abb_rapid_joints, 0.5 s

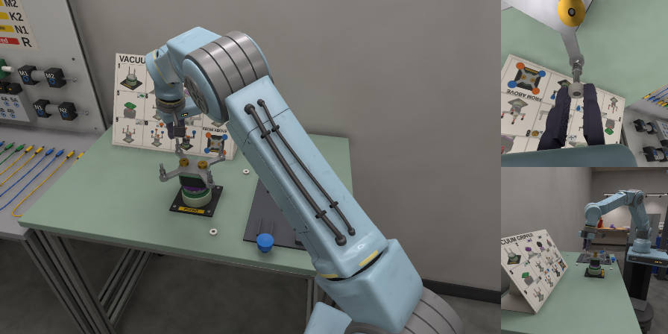R joints 16 48 -20 68 0 66 -26, 659 -293 181, 16 -8 -98, 48 88 0, 17. Torso joints 561. Base. Camera 149 261 651, 35 -70 -62, -89 -46 2
MoveAbsJ [15.7,48.2,-20.2,68.1,0.1,65.9,-26.3], vmax, fine, tool0;
g_MoveTo 16.6;
Set_torso [560.5];
Set_base [0.0,0.0,0.0];

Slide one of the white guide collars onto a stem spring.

MoveAbsJ [15.8,48.6,-19.8,69.7,1.5,62.7,-25.7], vmax, fine, tool0;
g_MoveTo 9.2;
